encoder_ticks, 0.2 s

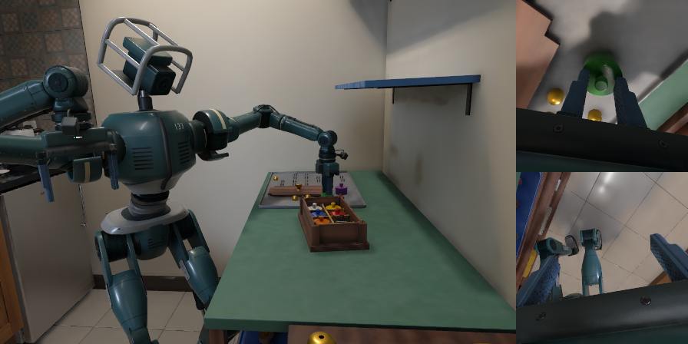R joints 115 62 -86 114 -68 109 -125, 372 -272 270, 0 0 -100, 0 -100 0, 110. L joints 70 114 -88 98 96 -73 -129, 216 624 48, -1 0 -100, 93 -37 -1, 31. Torso joints 311. Base. Camera 1141 -403 443, -78 58 -22, 60 79 -5
3353,2756,1071,3341,1273,3285,631,110,2840,3344,1049,3159,3137,1215,582,31,311,0,0,2048

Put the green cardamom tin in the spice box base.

3353,2756,1071,3341,1273,3285,631,110,2840,3344,1051,3159,3137,1213,582,10,311,0,0,2048
